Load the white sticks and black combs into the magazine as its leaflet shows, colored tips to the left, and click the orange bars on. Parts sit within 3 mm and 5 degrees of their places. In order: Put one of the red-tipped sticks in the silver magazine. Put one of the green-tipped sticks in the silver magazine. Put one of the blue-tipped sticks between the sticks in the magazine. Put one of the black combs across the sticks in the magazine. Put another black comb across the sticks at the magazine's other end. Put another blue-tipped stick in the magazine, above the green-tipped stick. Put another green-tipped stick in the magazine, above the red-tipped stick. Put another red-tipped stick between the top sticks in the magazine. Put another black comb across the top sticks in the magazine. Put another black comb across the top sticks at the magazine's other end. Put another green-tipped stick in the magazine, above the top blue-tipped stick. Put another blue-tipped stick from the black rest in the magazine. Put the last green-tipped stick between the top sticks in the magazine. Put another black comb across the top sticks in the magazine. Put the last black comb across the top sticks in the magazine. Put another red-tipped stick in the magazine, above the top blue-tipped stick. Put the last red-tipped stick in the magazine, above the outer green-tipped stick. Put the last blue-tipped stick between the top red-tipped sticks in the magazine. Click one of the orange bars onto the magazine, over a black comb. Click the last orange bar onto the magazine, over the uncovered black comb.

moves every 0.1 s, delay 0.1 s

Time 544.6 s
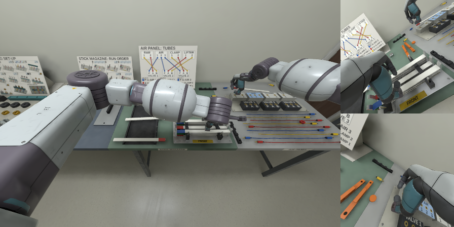C548 R612622419499600499500501600014t524534634i526582636m509555593e651547283 L547623346501600500492500400011t524464633i526420636m509446593e431559334 E500548

R469505560 L453483543500522500500e431478485
R470507559 L448492546500524500500e429483480
R471509558 L448496547500525499500e434486477
R472514555 L448500547500525499500e441488475
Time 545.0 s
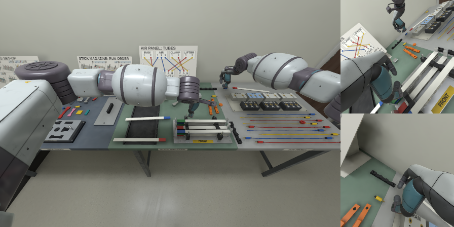C548 R600624443499600499500501600014t524534634i526582636m509555593e633551305 L529617363500600500462500408011t524464633i526420636m509446593e407550329 E500548

R475519551 L448500547500525499500e450488476
R481523540 L448500547500525499500e460488479
R487528527 L449501546500524499500e469486483
R495524515 L453501544500522499500e478488487
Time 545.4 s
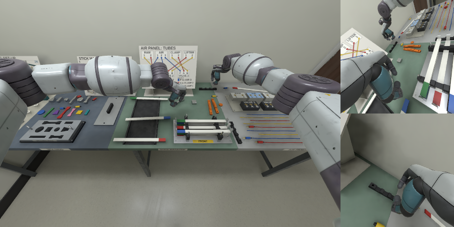C548 R591632460499600498500502600014t524534634i526582636m509555593e606557322 L509617381499600499433499426011t524464633i526420636m509446593e387545320 E500548

R499517507 L457499541501521499500e486496491
R503512502 L458501538500520499500
L457500539500520500500e496524496
L456501540500521500500e503537498
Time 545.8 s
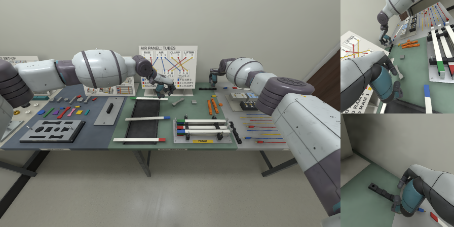C548 R590639463500600500500500600014t524534634i526582636m509555593e595562326 L492617397500600500414500449011t524464633i526420636m509446593e380543317 E500548

L453504542500522500500e512536503
L451507544500523500500e521525510
L453515543501523501500e531517516
L457524540501522501500
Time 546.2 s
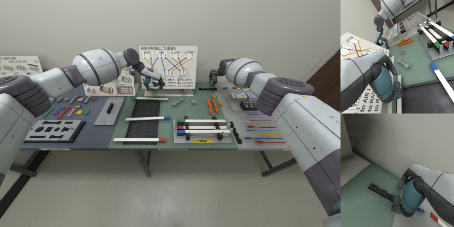C548 R590639463500600500500500600014t524534634i526582636m509555593e595562326 L473618414501600500403501477011t524464633i526420636m509446593e384555317 E500548

L464532534501518502500
L471538526500514502500
L482535516500509502500
R500499500 L490524510500505502500
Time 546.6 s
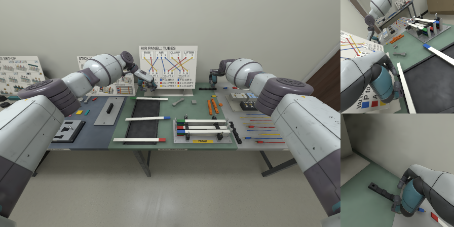C548 R590640463500600500500500600014t524534634i526582636m509555593e595563326 L460631427502600500400502501011t524464633i526420636m509446593e401563325 E500548

L496513504
L499504501
hold
hold
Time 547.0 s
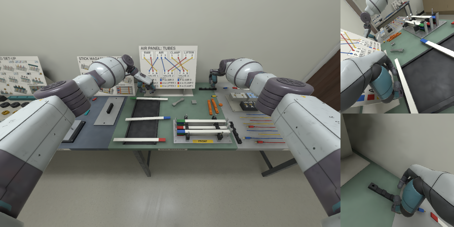C548 R590639464500600500500500600014t524534634i526582636m509555593e595562326 L458635429501600500400501504011t524464633i526420636m509446593e408565327 E500548

hold
hold
hold
hold
R500505499 L501506500500501500500
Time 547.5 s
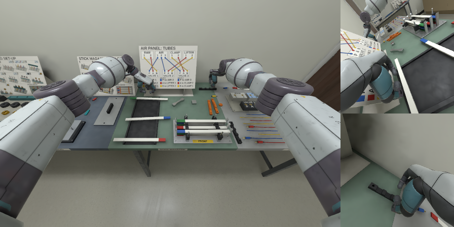C548 R590639463500600500500500600014t524534634i526582636m509555593e595562326 L458635429500600500400500504011t524464633i526420636m509446593e408565327 E500548

R501511499500501500500 L501513499
R501519499 L502522498500502500500
R502521500 L501524499
R501521499 L501523499500502500500e510507502
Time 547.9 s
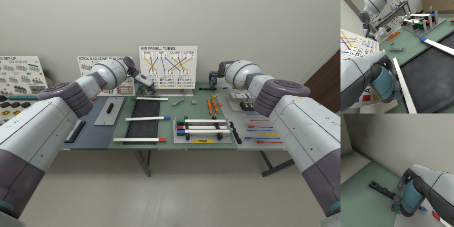C548 R590643463500600500501500600014t524534634i526582636m509555593e593565326 L458640428500600500400500505011t524464633i526420636m509446593e410567327 E500548

R500520499 L501519499e508505502
R500515500 L500512500e506504501
R501512500 L500508500e505504499
R500509500
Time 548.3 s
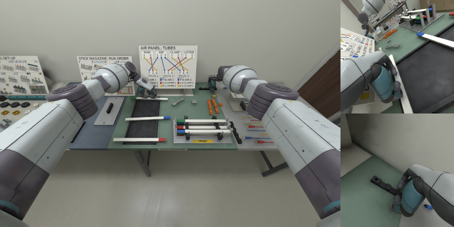C548 R590651463500600500501500600014t524534634i526582636m509555593e589569326 L459647428500600500400500507011t524464633i526420635m509446593e414570327 E500548

R499508500 L500504500
hold
hold
R500505500t500502500i500499501 L500503498
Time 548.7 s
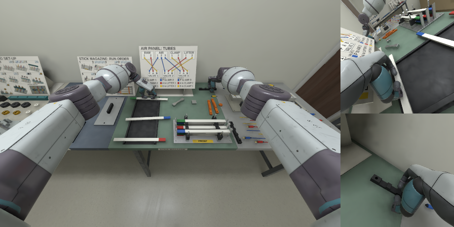C548 R591652464500600500501500600013t524534633i526581634m509555593e585570328 L459648428501600500400501507010t524464633i526420635m509446593e415570328 E500548

R500504500t500505500i500496501 L500502495
L500502491i500498501
R499503499i500496501 L500502487
Rt500502500i500496501 L500502483
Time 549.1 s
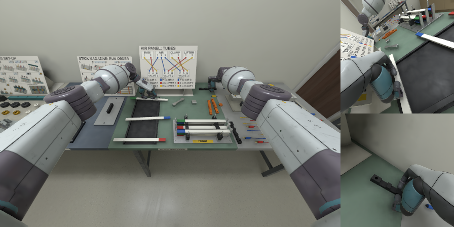C548 R591652463500600500501500600008t524538633i526578634m509555593e585570327 L459648426500600500400500507010t524464633i526421635m509446593e410571327 E500548

Ri500496501 L500501482
Rt500498500i500501501 L500501482500500500500
Rt500500499i500499500m500500499 L500501483i499498501e475499489
Rt500504498i500497499m500500496 L499501486e481498491
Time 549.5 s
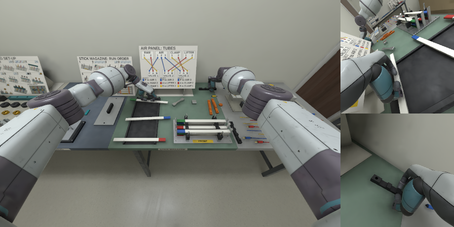C548 R590652463500600500501500600006t524539633i527575635m509555593e586570327 L459648420500600500400500507011t524464633i526420635m509446593e400572322 E500548

Rt501506497i501495498 L499501489
Rm500500496 L500502494i499499501
Rt501506498i501494498m500500496
Rm500500496 Li500500501
